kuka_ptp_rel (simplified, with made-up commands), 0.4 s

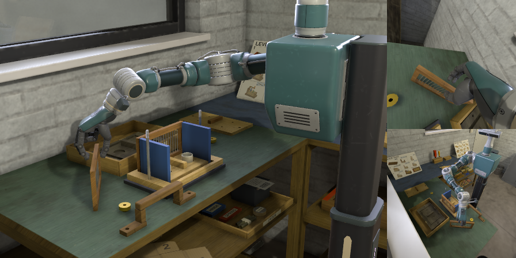R joints 76 7 -84 79 54 -59 37, 590 188 978, 2 0 -100, 76 65 2, 29, tips 15 24 124, 23 68 125, 6 68 125, -10 40 66, -22 39 59. Torso joints 749. Base. Camera -316 1100 1486, 50 -80 -33, -85 -53 -1

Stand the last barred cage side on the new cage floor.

PTP_REL {A1 -0.47, A2 0.02, A3 -0.19, A4 -0.16, A5 -0.42, A6 0.40, A7 0.03}
GRIP(23.5)
SET_thumb({thumb_x 0.6, thumb_y 3.8, thumb_z -1.0})
SET_index({index_x 0.0, index_y -2.3, index_z -0.5})
SET_middle({middle_x 0.0, middle_y -2.0, middle_z -1.0})
